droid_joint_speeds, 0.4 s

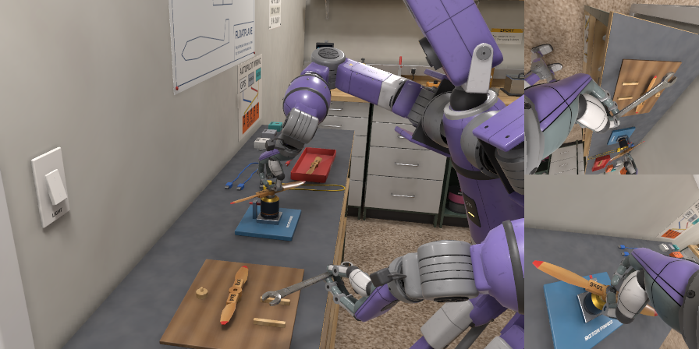R joints 140 47 -122 123 71 -98 140, 460 -251 104, 0 0 -100, 39 -92 0, 7, tips 17 31 106, 19 61 107, 7 45 62, -10 43 56. L joints 81 98 -71 122 -43 40 -70, 420 244 150, 43 -90 0, -1 0 100, 0, tips 16 -40 124, 24 -54 125, 6 -53 124, -10 -38 58. Torso joints 419. Base. Camera 623 916 583, -11 -93 -35, -99 12 1

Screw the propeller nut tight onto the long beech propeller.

[0.08, 0.85, -0.03, 0.39, -0.73, 1.05, -2.11, 0.92, 0.000, 0.000, 0.000, -0.003, 0.002, 0.000, 0.000, -0.003, 0.010, 0.000, -0.005, 0.010, 0.01, 0.00, 0.00, 0.00, 0.01, 0.01, 0.00, 1.00, 0.000, 0.000, 0.000, 0.000, 0.000, 0.000, 0.000, 0.000, 0.000, 0.000, 0.000, 0.000, -0.003, 0.000, 0.000, 0.000]
